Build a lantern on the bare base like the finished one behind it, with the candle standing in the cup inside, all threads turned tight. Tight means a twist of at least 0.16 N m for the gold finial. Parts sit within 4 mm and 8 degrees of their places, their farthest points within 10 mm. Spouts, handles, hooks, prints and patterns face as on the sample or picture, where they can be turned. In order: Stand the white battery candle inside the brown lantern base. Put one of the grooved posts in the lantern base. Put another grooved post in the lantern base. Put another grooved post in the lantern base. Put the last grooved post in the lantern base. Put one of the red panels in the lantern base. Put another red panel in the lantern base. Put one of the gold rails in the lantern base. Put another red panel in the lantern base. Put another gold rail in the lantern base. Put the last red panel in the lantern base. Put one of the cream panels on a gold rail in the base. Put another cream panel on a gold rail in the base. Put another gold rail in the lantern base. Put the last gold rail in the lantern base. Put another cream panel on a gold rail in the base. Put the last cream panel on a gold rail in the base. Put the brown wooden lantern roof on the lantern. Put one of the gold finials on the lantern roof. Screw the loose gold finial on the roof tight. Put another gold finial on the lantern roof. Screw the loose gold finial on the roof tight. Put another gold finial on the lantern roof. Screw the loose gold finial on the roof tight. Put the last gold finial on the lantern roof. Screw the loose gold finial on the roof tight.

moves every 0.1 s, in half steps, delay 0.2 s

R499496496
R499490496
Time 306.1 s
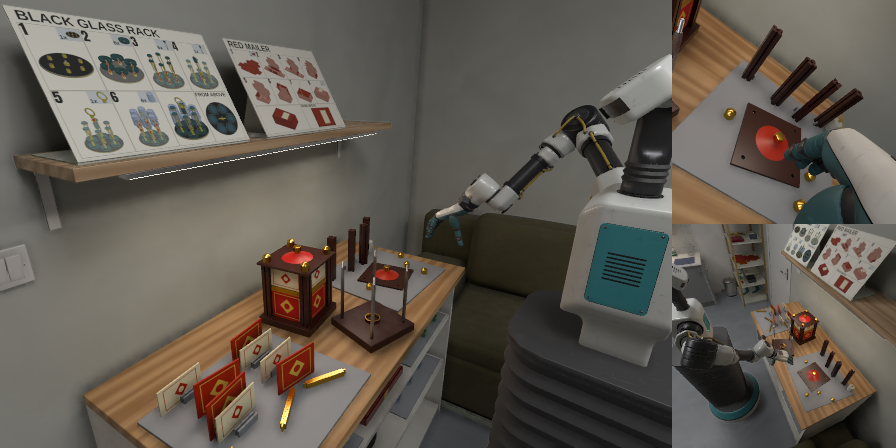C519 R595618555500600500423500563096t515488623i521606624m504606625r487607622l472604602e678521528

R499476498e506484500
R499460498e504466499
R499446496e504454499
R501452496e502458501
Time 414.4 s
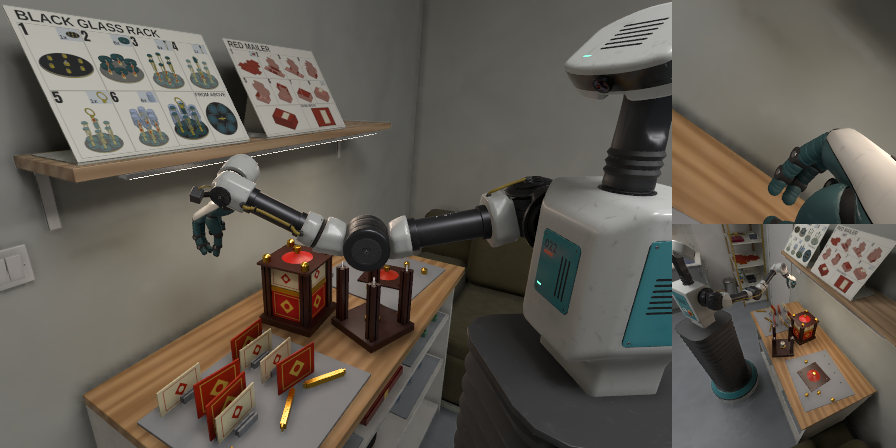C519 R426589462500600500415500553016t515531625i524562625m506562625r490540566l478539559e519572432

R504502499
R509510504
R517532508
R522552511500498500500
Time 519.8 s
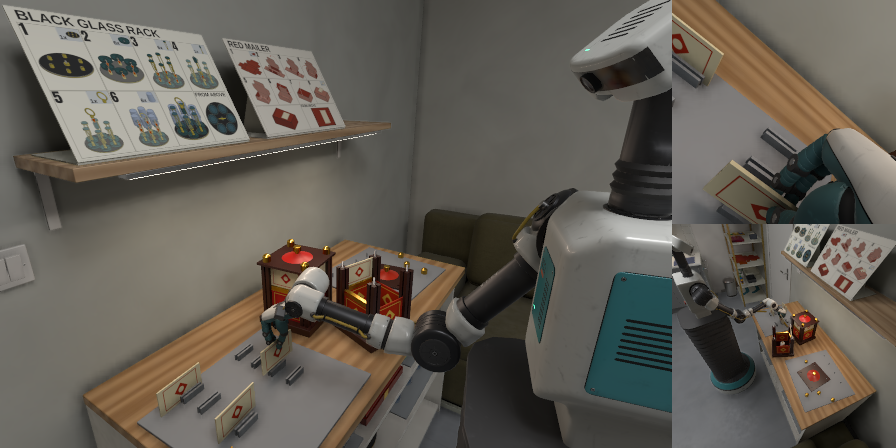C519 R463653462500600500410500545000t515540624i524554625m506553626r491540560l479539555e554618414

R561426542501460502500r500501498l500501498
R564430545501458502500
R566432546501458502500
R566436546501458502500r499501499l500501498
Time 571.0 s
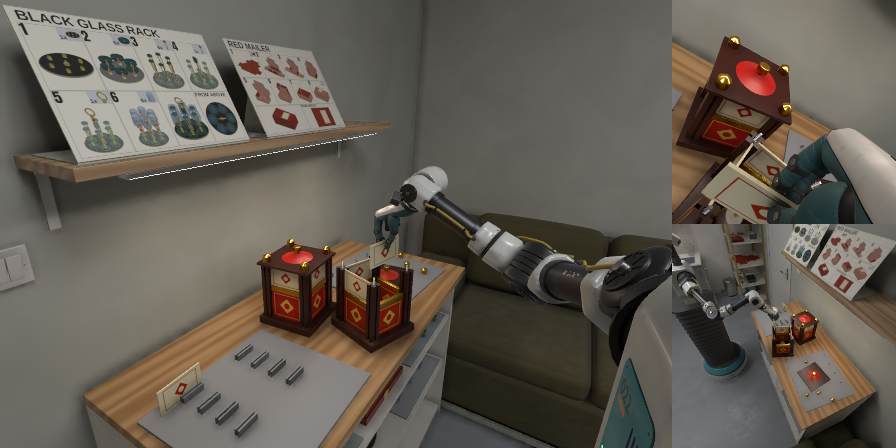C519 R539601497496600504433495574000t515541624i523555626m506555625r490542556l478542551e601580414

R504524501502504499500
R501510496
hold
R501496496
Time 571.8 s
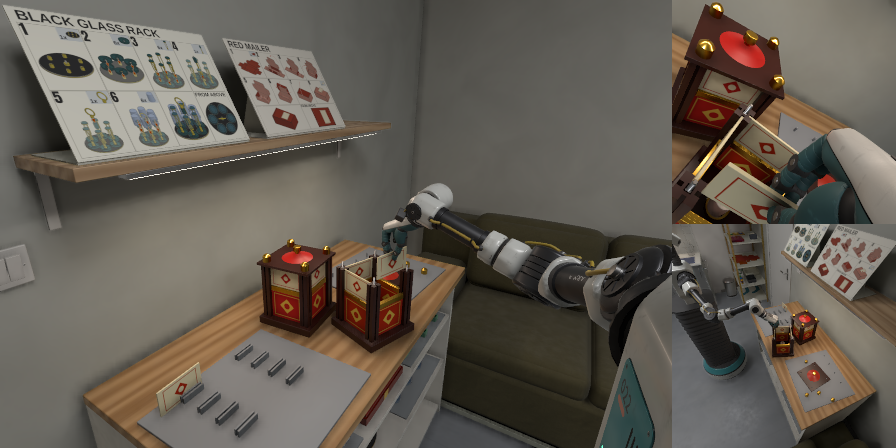C519 R542609500496600505437494577000t515541624i523554626m506555625r490542556l478542551e603582414

R500510492
R501508496
R501508496
R501508496
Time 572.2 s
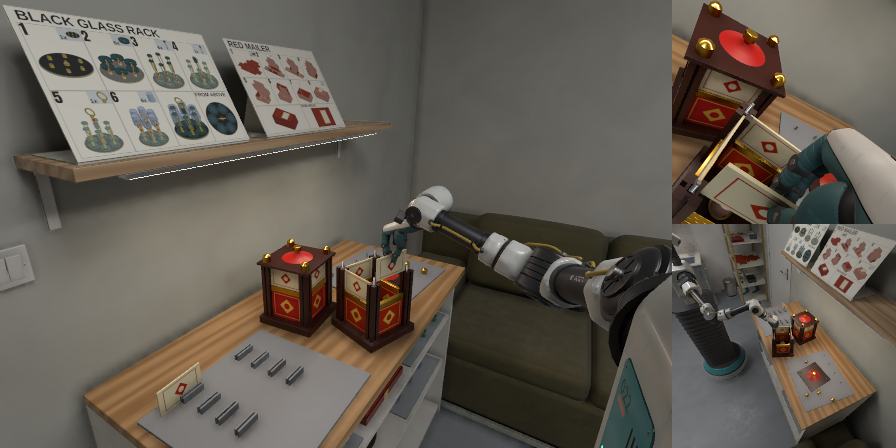C519 R542612499495600504438494578000t515541624i523554626m507555625r490542556l478542551e604583413

hold
hold
hold
hold
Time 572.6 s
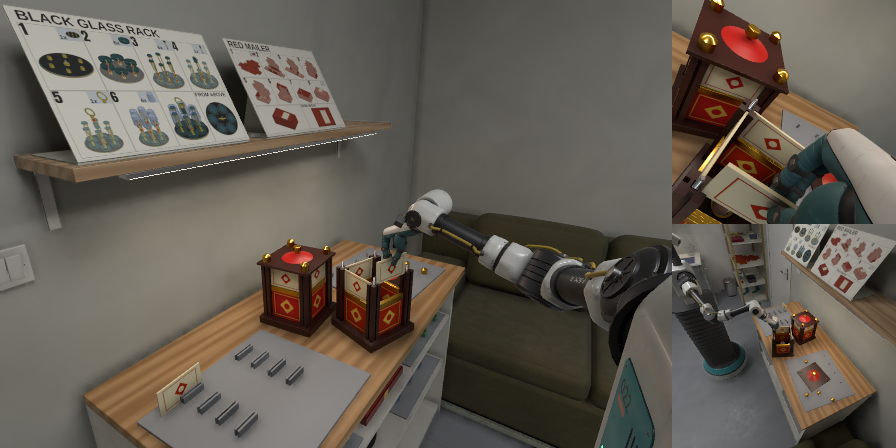C519 R542613499495600504438494578000t515541624i523554626m507555625r490542556l478542551e604583413

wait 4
R499502496
R499514496
R501532496
R501546496
R501550496
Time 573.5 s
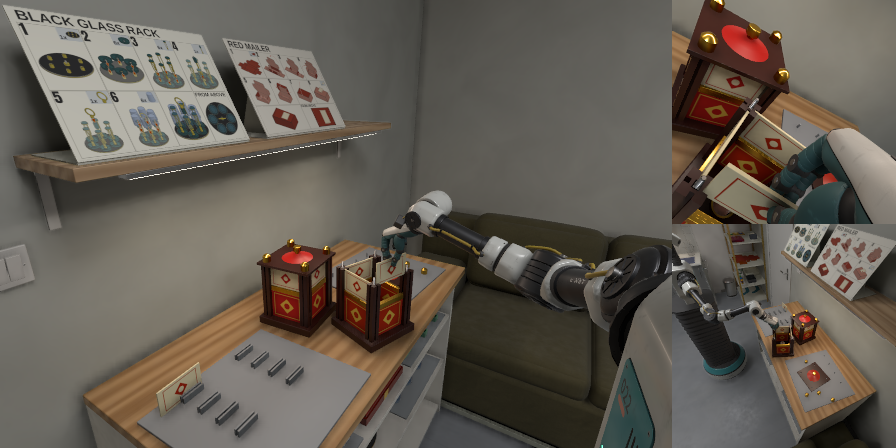C519 R542615499495600504438494578000t515540624i523554626m507555625r490542556l478542551e604584412

R499546496
R499536496
R501526496
R501520496
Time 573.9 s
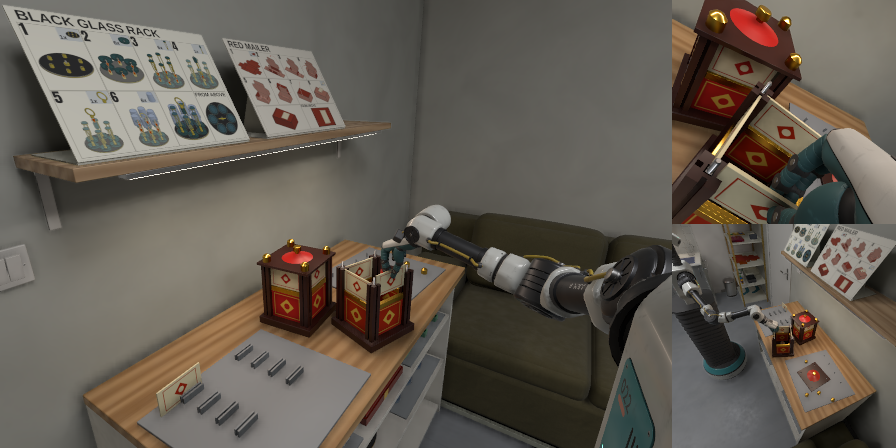C519 R542625499495600504438494578000t515540624i523554626m507555625r490542556l478542551e603588411

R501514496
hold
hold
hold
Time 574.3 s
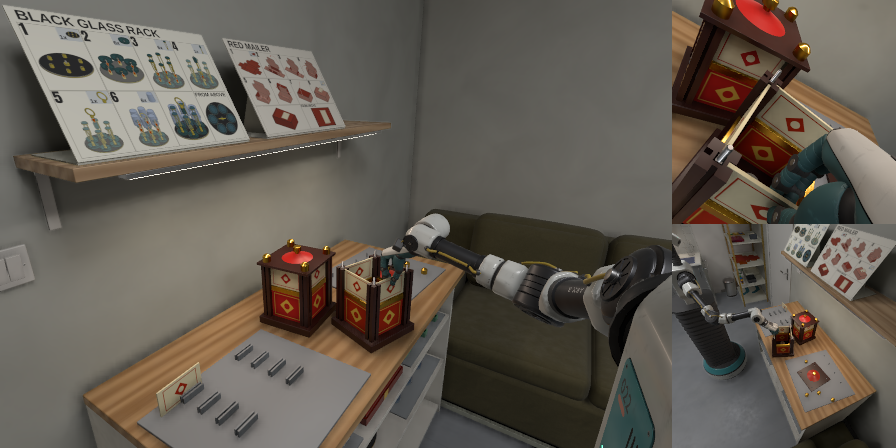C519 R542630499495600504438494578000t515540624i523554626m507555625r490542556l478542551e603590410

Rt501509497i499495498m499496498
Rt499500500i500499500m500499500
Rt500498500i500502500m500502500
Rt500496500i500504500m500504500
Rt501493500i500508500m500507500r500499502l500499501
Rt501494500i500506500r500497503l501497503
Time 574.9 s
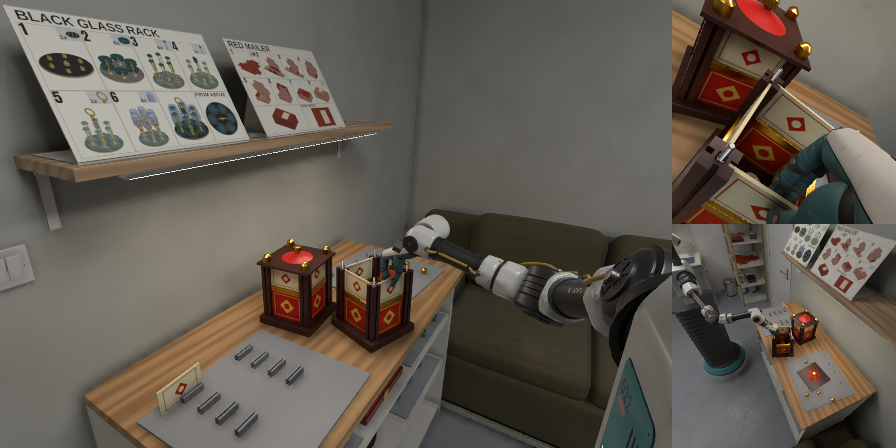C519 R542630499495600504438494578004t514538625i523556626m506557625r490542556l478542551e603590410

Ri500503500m500503500r500499506l500498505
Rr500499504l500499503
Rm500499500r500500503l500500502
Rr500500502l500501503
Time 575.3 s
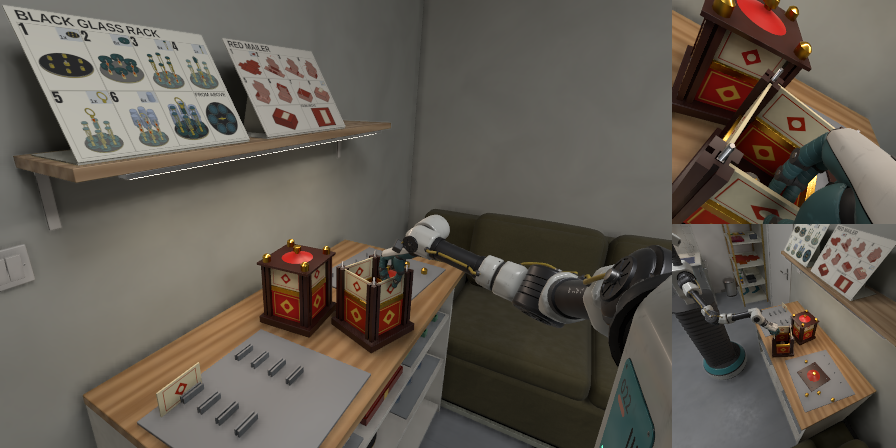C519 R542630499495600504438494578015t515532625i523562626m506562625r490540561l478539555e603590410

R499490496r500500502
R501480496r500500502l501500502
R501460496r500500502l501500501
R501440496r500500502l501500501
R498424494500502500500m500501500l500500501
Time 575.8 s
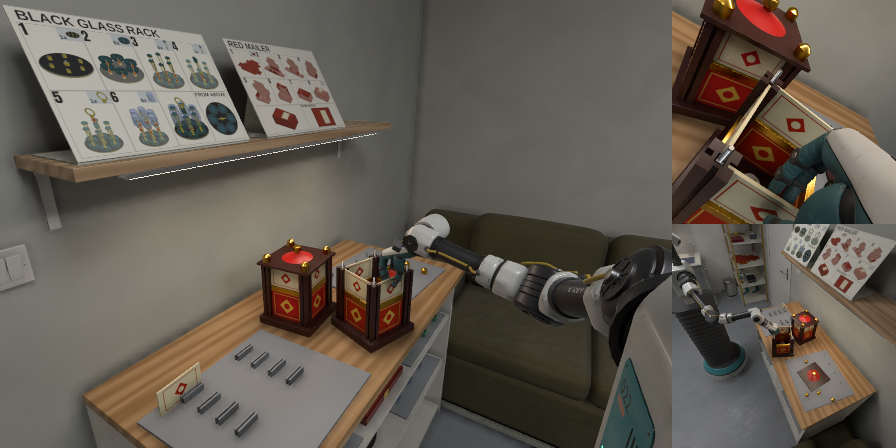C519 R542628499495600504438494578014t515532625i523562626m506561625r490540564l478540558e603589410

R494420493499504498500
R494432493498506499500
R494452493
R497474495
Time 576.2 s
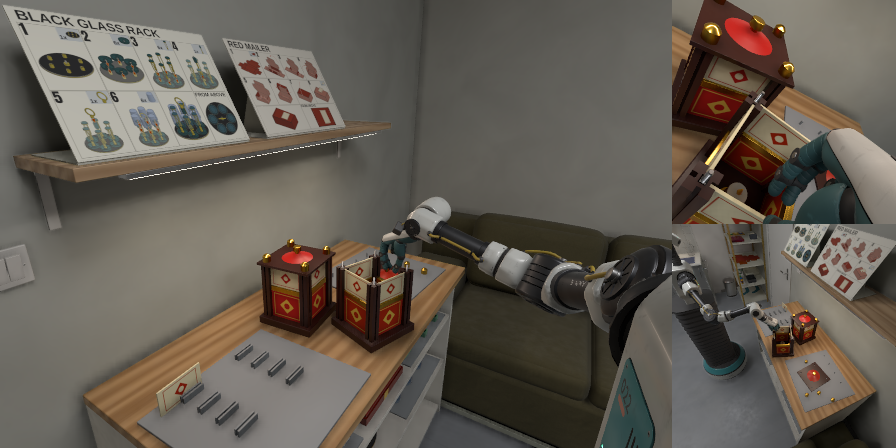C519 R541614498496600504440494579015t515532625i523562626m506562625r490540566l478540559e603584413

hold
hold
hold
hold
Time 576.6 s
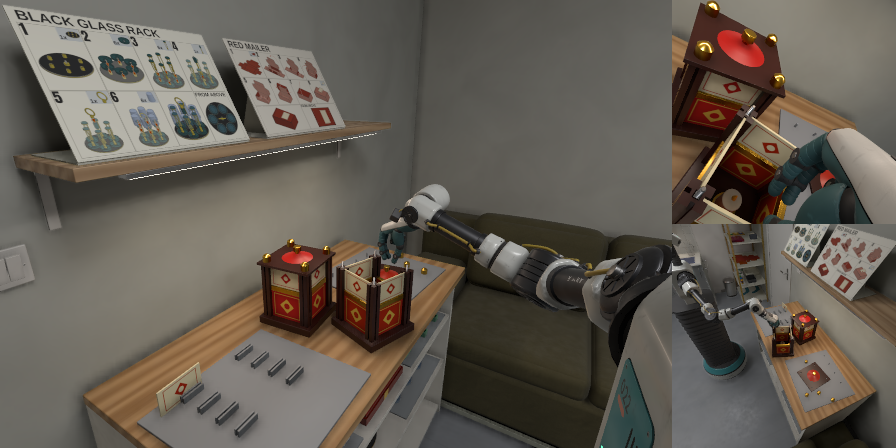C519 R540610498496600503441495580015t515532625i523562626m506562625r490540566l478540559e602583413

B500500501
B503502508
B508506520
B513511535
B518515548
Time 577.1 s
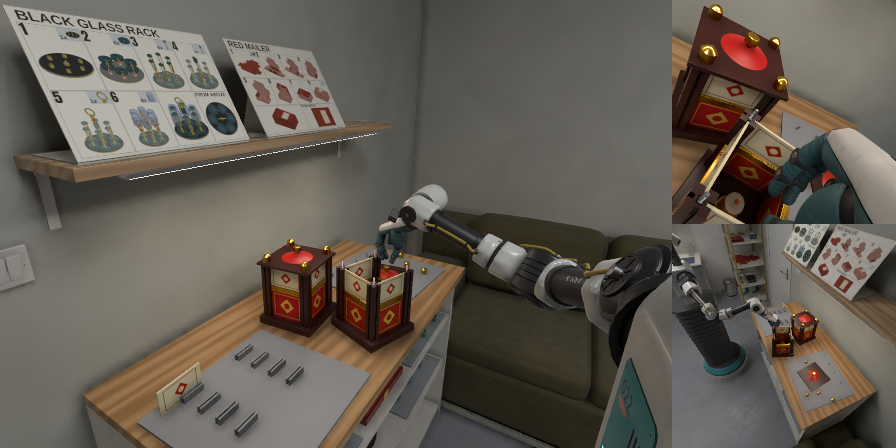C519 R534610497495600503438495579015t515532625i523562626m506562625r490540566l478540559e597583414

Ri500501500 B522519559
B525521566
B526523572
B527524574
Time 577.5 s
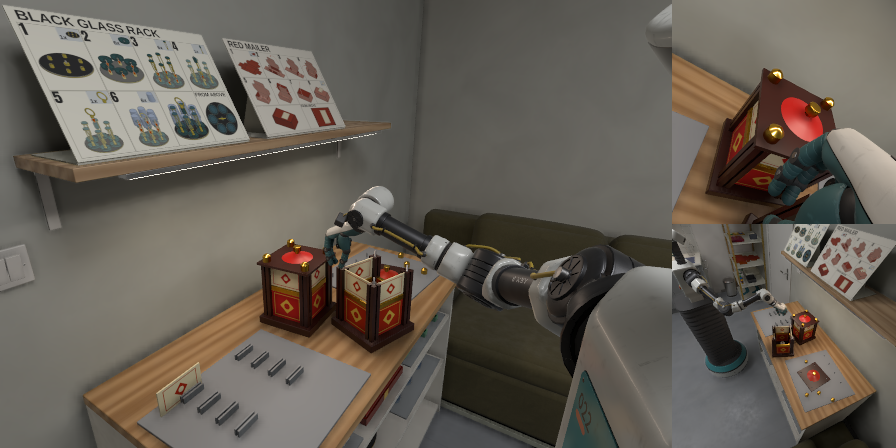C519 R489610484495600502426495567015t515532625i523562626m506562625r490540566l478540559e566583413

B526523572
B524521567
B522519560
B518515550
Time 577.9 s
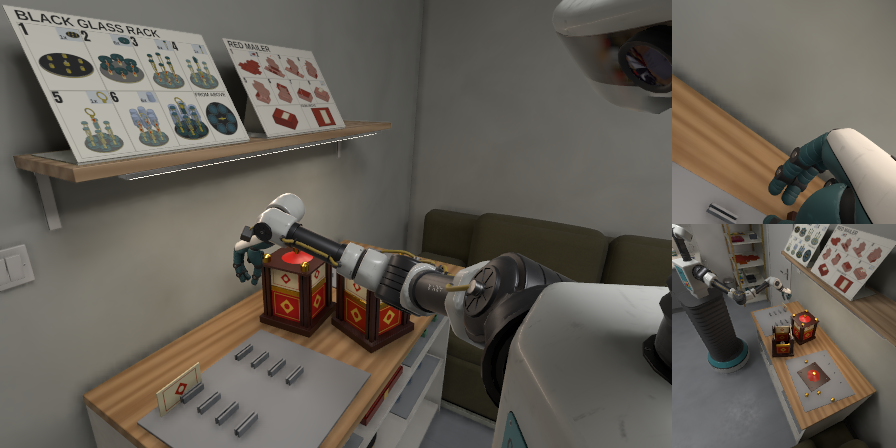C519 R435610457495600502413495550015t515532625i523563626m506562625r490540566l478540559e527583404

B514511538
B509507523
B503503509
hold
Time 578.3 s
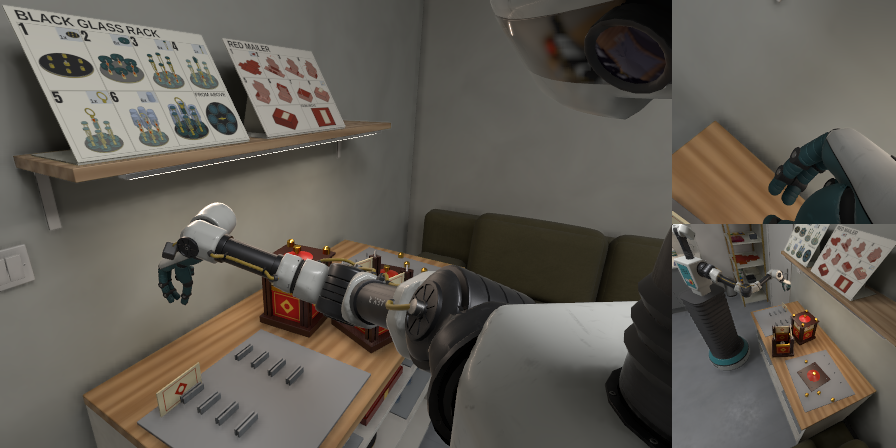C519 R409610438495600501408495539015t515532625i523563626m506562625r490540566l478540559e506583396

hold
hold
hold
R498498494
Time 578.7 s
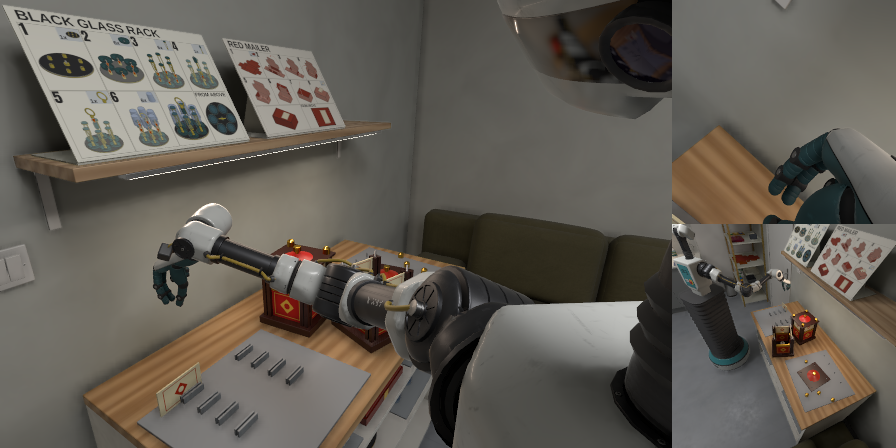C519 R410610438495600501408495539015t515532625i523563626m506562625r490540566l478540559e506583396

R501506496
R501520496500502500500
R500544492499504498500
R499568490499506498500
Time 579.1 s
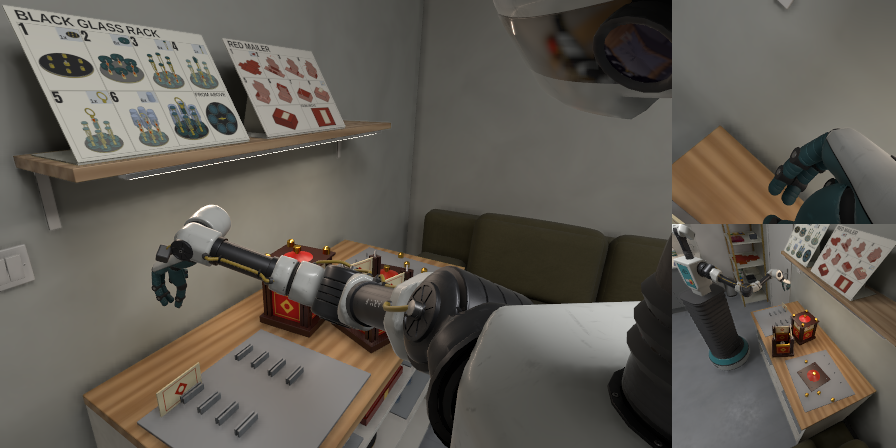C519 R409612437495600501408495539015t515532625i523563626m506562625r490540566l478540559e506584396

R496592486499506496500
R494606485501506496500
R494612485501508496500
R496610485501508498500
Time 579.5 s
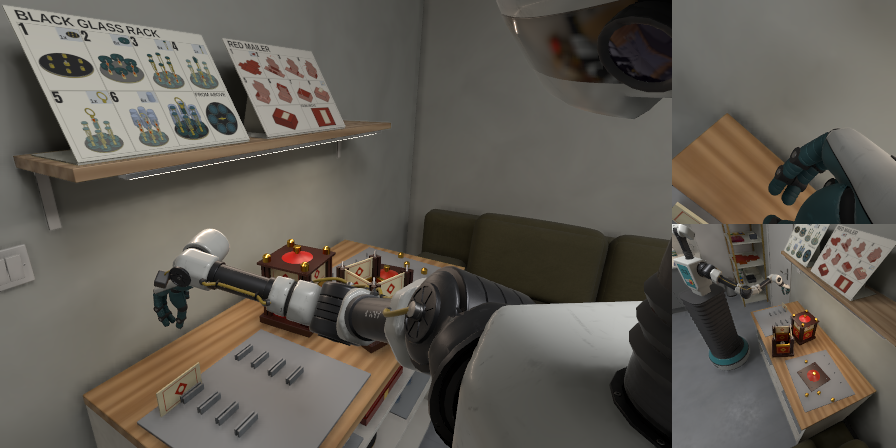C519 R408629435497600500410498543015t515532625i523563626m506562625r490540566l478540559e504592390

R496600486499508498500
R499584488499506498500
R500558492499504498500
R500534494
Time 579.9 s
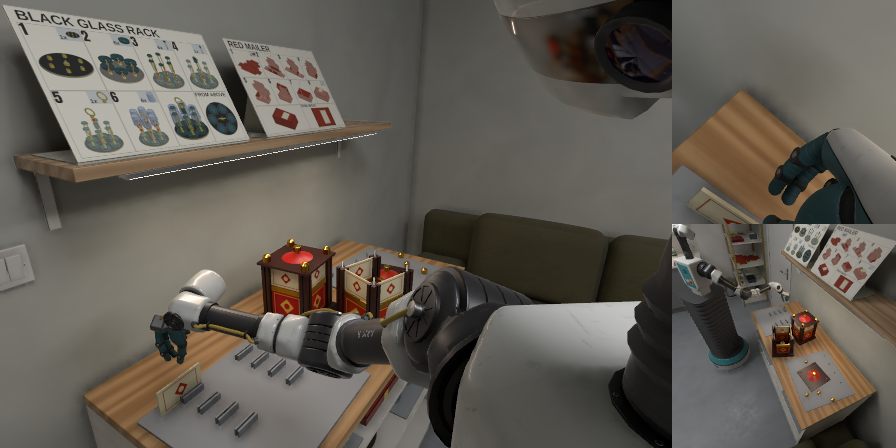C519 R407650433500600500412500547015t515532625i523563626m506562625r490540566l478540559e499600382

R501514496
hold
hold
hold
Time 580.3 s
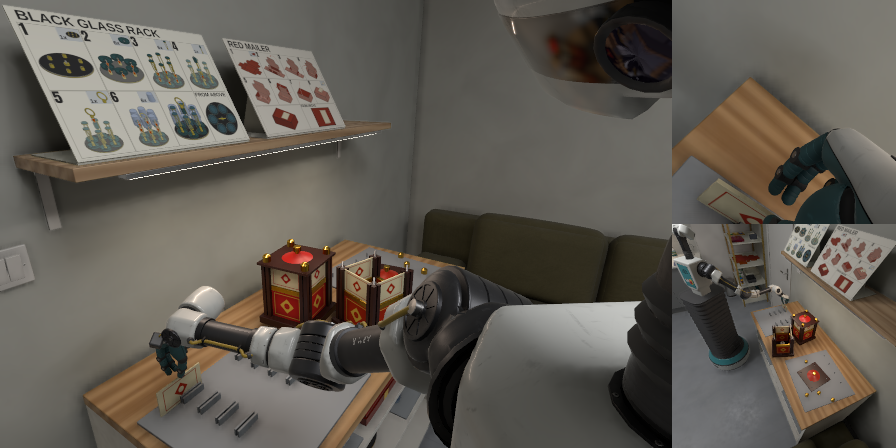C519 R407655433500600500412500548015t515532625i523563626m506562625r490540566l478540559e497602379

hold
hold
R504494499
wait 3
R504502499
R506510500
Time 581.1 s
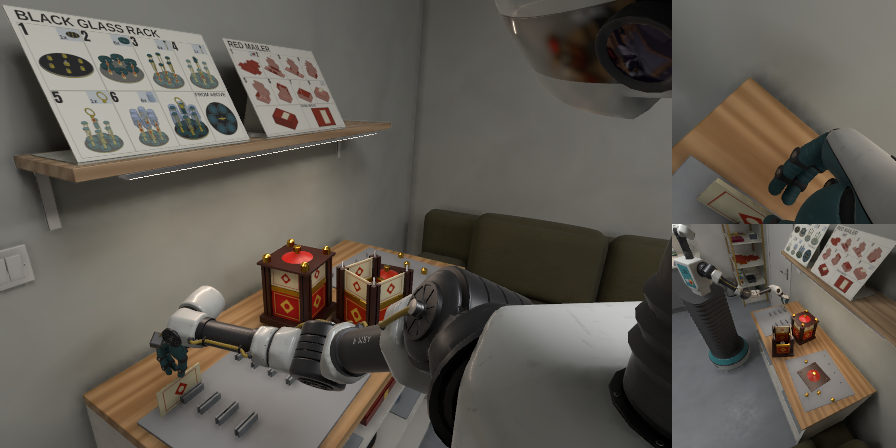C519 R407655433500600500412500548015t515532625i523563626m506562625r490540566l478540559e498602380

R506522500500502500500
R506530498
R503528497
R503518497t500506500i500494500m500495500
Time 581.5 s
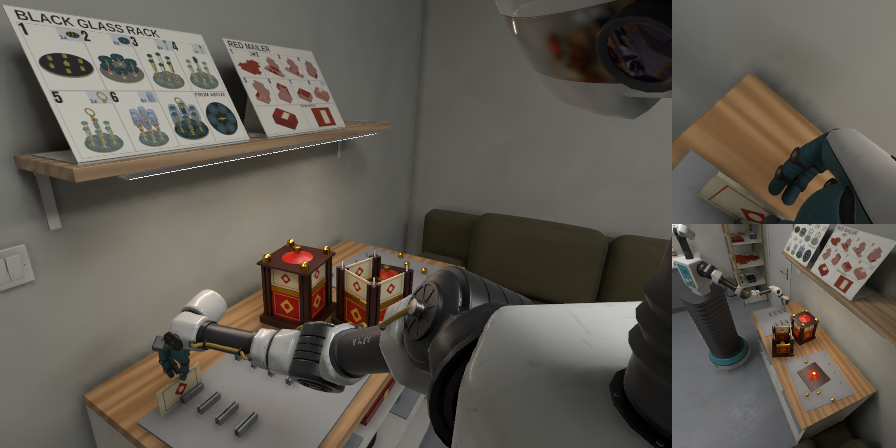C519 R408660433500600500413500549015t515532625i523563626m506562625r490540566l478540559e497602378

R504508499
R503502497t500506500i500494500m500495500
Rt500505500i500494500m500494500
Rt500505500i500494500m500495500
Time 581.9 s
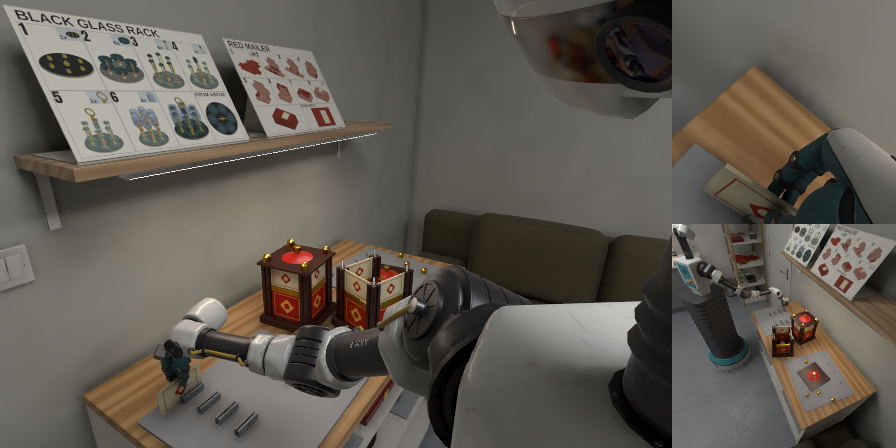C519 R408663433500600500413500549004t515537625i524557626m506557626r490540566l478540559e495603377

Rt500502499
Rt500509497i499496498m500497498r500500499
Rt501515494i498494497m499495496r500500497l500500498
Rt502520492i498492496m499493495l501500497
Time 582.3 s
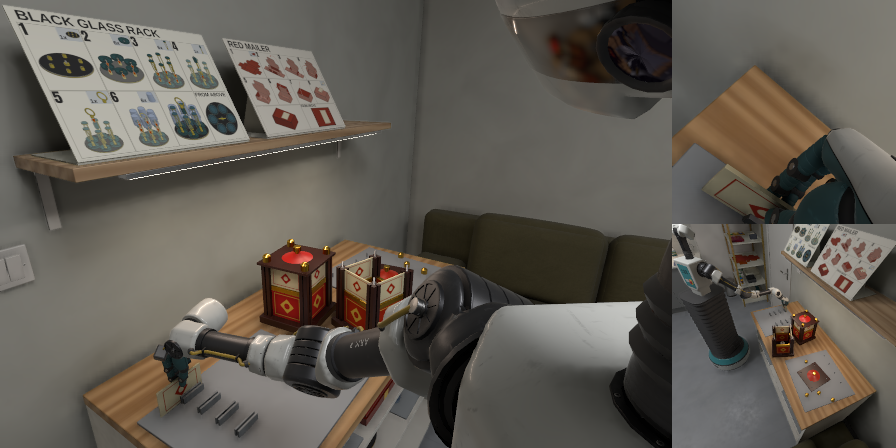C519 R408663433500600500413500549001t515538625i524553626m507554626r490540566l478540559e495603377

R501494498r500500497
R501484498i498491496m499491496r500500497l501501498
R503472497r500500497l501500498
R506452498502506501500r500500497l500500498
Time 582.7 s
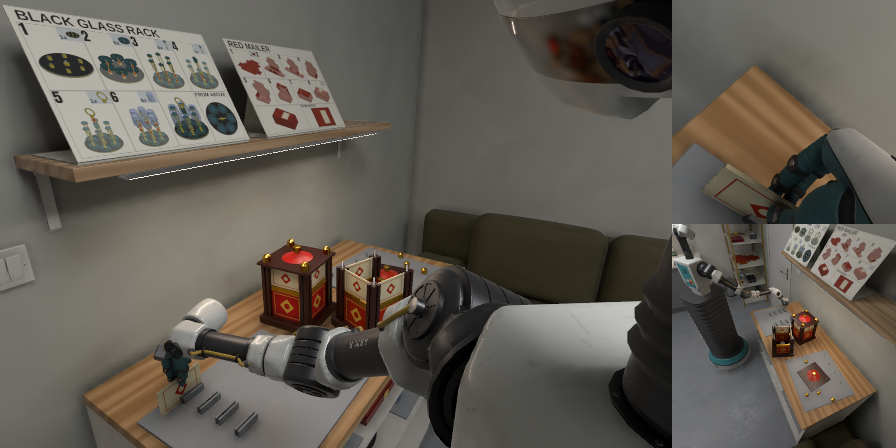C519 R408663433500600500413500549000t515540624i524554626m506555625r490540562l479540556e495603377

R509436502502514499500
R514422507501524502500i498490496r500501497l500500498
R519416509501532502500
R524416512501536502500l500501498
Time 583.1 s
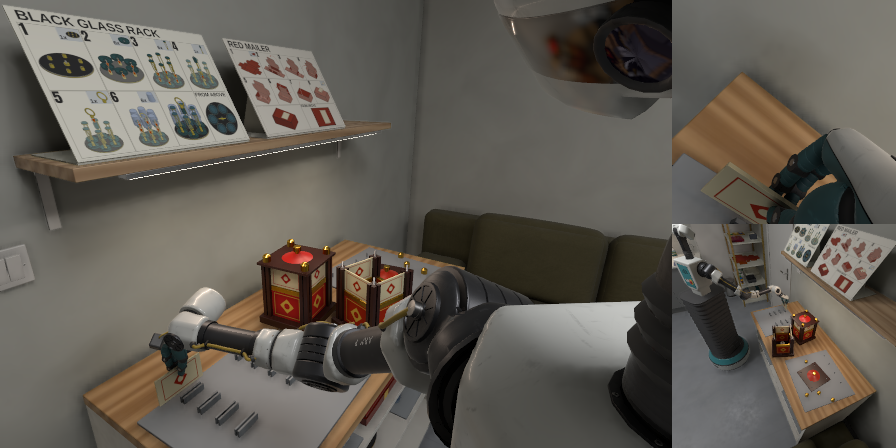C519 R409652434500600501417499556000t515540624i524554625m505554625r490540559l479540554e500602381

R524416514500538500500
R525418516500538500500r499501499l500501499
R525418516500538500500
R527418516502540501500
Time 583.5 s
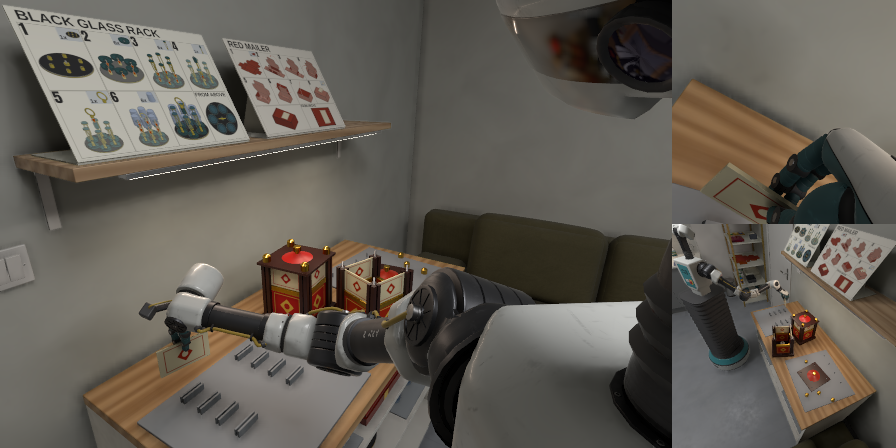C519 R413636437499600501434498575000t515540624i524554625m505554625r490541557l478541552e504599386

R527418516502540501500r500502499l500501499
R527418516502538499500
R527418516500538500500
R527420516500538500500
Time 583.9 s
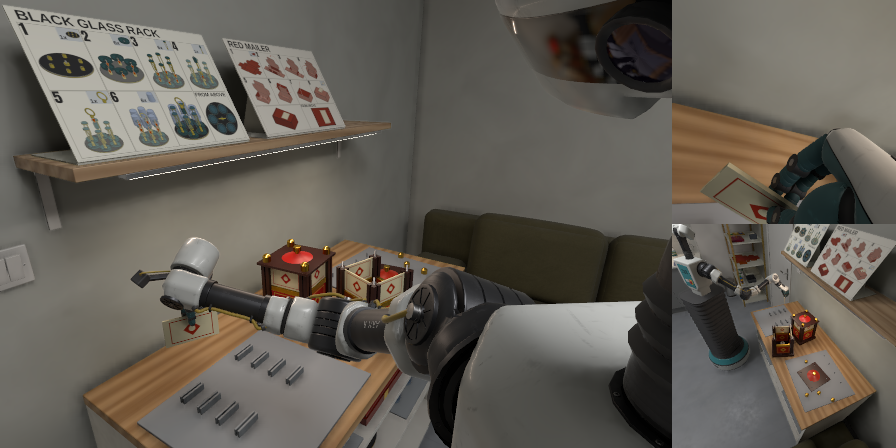C519 R418621441499600503457497590000t515540624i524554625m505554625r490543556l478542551e504594389

R527420516502538499500
R529420517502538499500
R529422517502538499500
R529424517502536499500
